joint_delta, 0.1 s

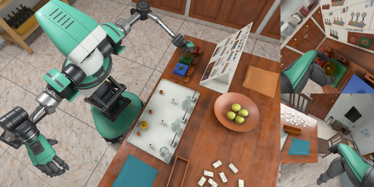R joints 107 82 -40 110 -99 115 -142, 397 -417 435, -1 -1 -100, 94 -34 0, 96, tips 15 -12 123, 21 106 124, 4 106 125, -13 107 122, -28 104 102. L joints 96 95 -93 111 51 -84 97, 430 551 98, 1 -1 -100, -24 -97 1, 59, tips 15 -9 124, 24 -84 125, 7 -84 125, -10 -40 66, -21 -39 59. Torso joints 183. Base. Camera 755 -260 1092, -36 31 -88, 78 62 -10

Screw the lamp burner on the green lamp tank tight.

Rt500500500r500500500 L489398518404555327725499t500500500i500501500m500500500r500500500l500500500 B500500500
